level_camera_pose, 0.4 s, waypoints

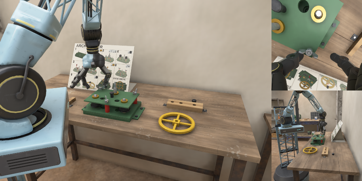R -219 405 1007, 1 100 0, -99 1 -10, 70, tips 0 -47 176, 30 122 159, 0 46 178, -30 124 157. Base. Camera 510, 0 40 92, 100 1 0
R445601502501600500401501490070t500500500i500500500m500500500r500500500 B500500500

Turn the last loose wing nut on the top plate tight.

R436601493501600500401501490072t500497500i500503497r500500501
